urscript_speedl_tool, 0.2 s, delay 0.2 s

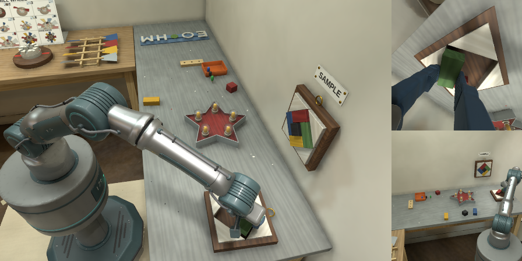R 151 741 360, 21 94 26, -80 1 61, 36. Base. Camera 822, 0 72 70, 100 0 0

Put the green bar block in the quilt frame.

speedl(in_tool([0.000, 0.000, 0.000, 0.00, 0.00, 0.00]), a=5)
rq_move(173)
set_base([0.000, 0.000, 0.00])
